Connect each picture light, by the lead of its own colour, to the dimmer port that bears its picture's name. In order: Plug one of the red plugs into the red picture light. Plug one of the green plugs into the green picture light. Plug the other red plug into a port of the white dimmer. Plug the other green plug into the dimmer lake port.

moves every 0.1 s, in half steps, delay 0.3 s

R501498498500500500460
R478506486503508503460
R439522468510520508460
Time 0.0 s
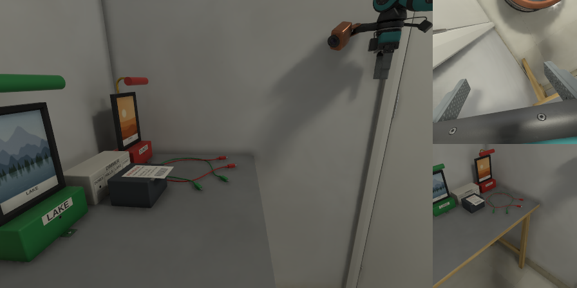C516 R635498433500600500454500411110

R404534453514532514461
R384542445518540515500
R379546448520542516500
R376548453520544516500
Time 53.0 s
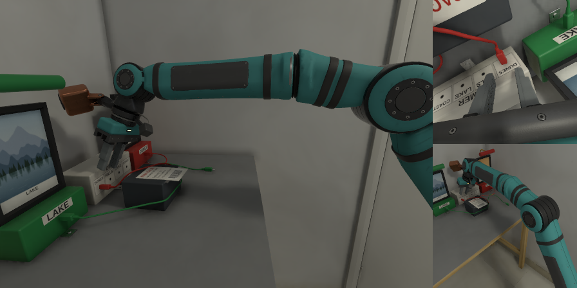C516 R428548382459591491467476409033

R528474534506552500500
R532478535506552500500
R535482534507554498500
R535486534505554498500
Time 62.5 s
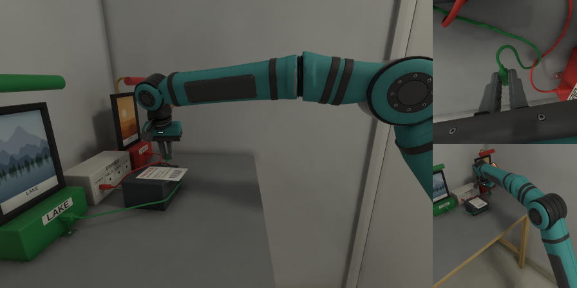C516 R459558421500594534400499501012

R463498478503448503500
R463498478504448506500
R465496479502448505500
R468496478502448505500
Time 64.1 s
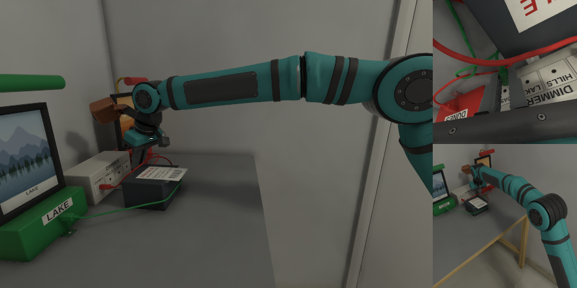C516 R437560404464592514463500407012

hold
hold
hold
hold
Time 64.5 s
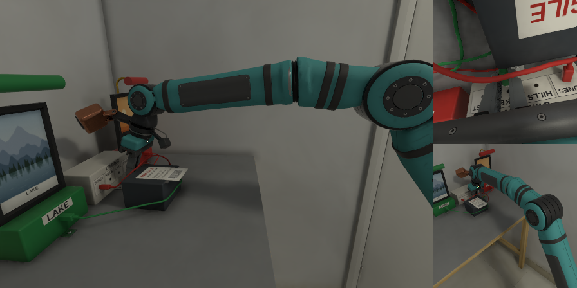C516 R434563400465594505486500401012

hold
R495494509501500498500
R488492517
R488494517
hold
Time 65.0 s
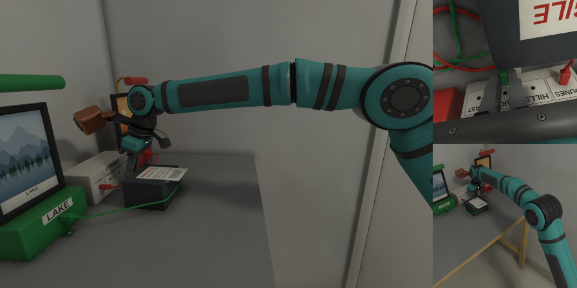C516 R434563400465594503489500401012

R499496504500502500500
hold
R502494501
hold
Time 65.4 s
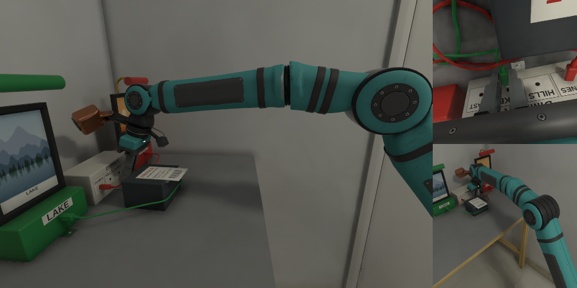C516 R432563402466594504489500401012

R502496501
R497496501
R493496502
R487496502
R485496501
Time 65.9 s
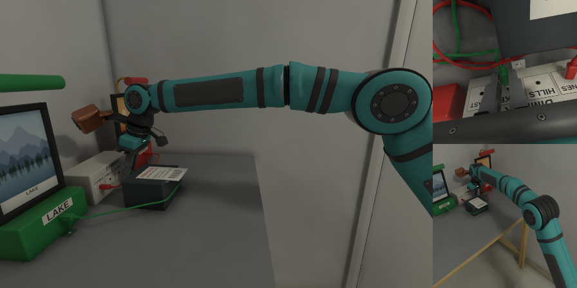C516 R432563402467594504488500401012

R480498501
R478496503
R475496504
R475496504
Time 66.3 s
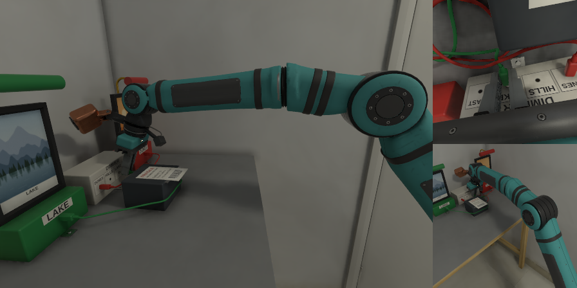C516 R430563402467594504489500401012

hold
hold
hold
hold
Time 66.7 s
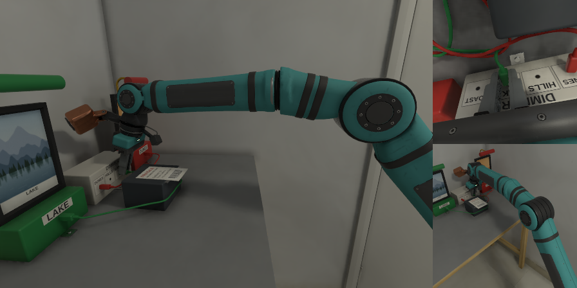C516 R428563402469595503489500401012

hold
R495496502
R504496501
R504496499
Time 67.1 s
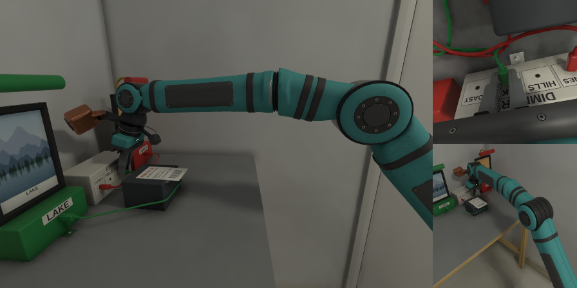C516 R428563402469595503489500401012

R504496499
R504496499
hold
hold
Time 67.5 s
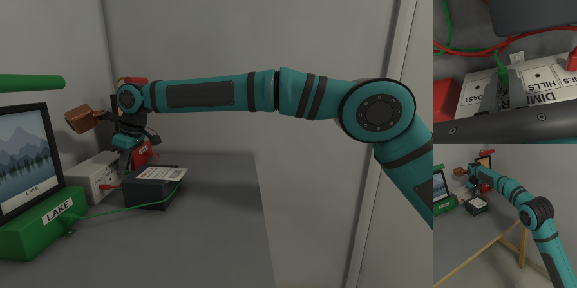C516 R428563402467594504489500401012

hold
R504496499500500500518
hold
hold
